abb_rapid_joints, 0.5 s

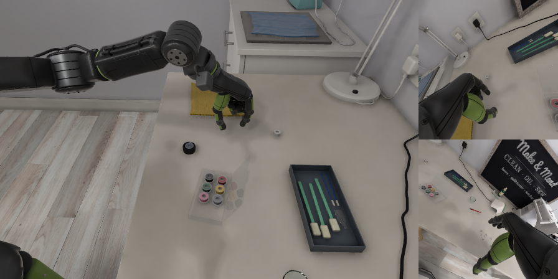R joints 111 30 -79 122 -100 100 -90, 398 -56 215, 0 0 -100, 100 0 0, 96, tips 15 -12 123, 21 106 124, 4 106 125, -13 107 122, -28 104 102. L joints 55 50 -36 85 44 -79 32, 601 395 60, 3 -1 -100, -97 -26 -2, 19, tips 15 -23 124, 15 -71 126, 6 -43 74, -10 -41 66, -22 -39 60. Torso joints 251. Camera 544 -120 465, 0 75 -66, 100 1 2
T_ROB_R: MoveAbsJ [110.9,30.0,-79.3,122.5,-100.5,99.6,-89.7], vmax, fine, tool0;
T_ROB_R: g_MoveTo 96.0;
T_ROB_R: Set_thumb [14.9,-12.0,123.1];
T_ROB_R: Set_index [21.1,105.6,124.2];
T_ROB_R: Set_middle [3.9,106.3,125.3];
T_ROB_R: Set_ring [-12.5,106.7,121.6];
T_ROB_R: Set_little [-28.2,104.4,102.2];
T_ROB_L: MoveAbsJ [55.2,50.2,-35.6,84.6,44.5,-79.0,32.0], vmax, fine, tool0;
T_ROB_L: g_MoveTo 19.1;
T_ROB_L: Set_thumb [15.3,-22.9,124.5];
T_ROB_L: Set_index [15.1,-70.9,125.6];
T_ROB_L: Set_middle [5.8,-43.1,74.2];
T_ROB_L: Set_ring [-10.2,-40.6,65.9];
T_ROB_L: Set_little [-21.6,-39.2,59.7];
Set_torso [251.2];

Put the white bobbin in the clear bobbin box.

T_ROB_R: MoveAbsJ [111.0,30.0,-79.2,122.6,-100.4,99.6,-89.6], vmax, fine, tool0;
T_ROB_L: MoveAbsJ [69.3,35.8,-38.5,50.1,38.9,-67.6,19.1], vmax, fine, tool0;
T_ROB_L: g_MoveTo 19.4;
T_ROB_L: Set_thumb [15.3,-22.7,124.5];
T_ROB_L: Set_index [14.9,-70.7,125.6];
T_ROB_L: Set_middle [5.7,-43.2,74.5];
T_ROB_L: Set_ring [-10.2,-40.6,65.7];
T_ROB_L: Set_little [-21.0,-39.1,59.1];
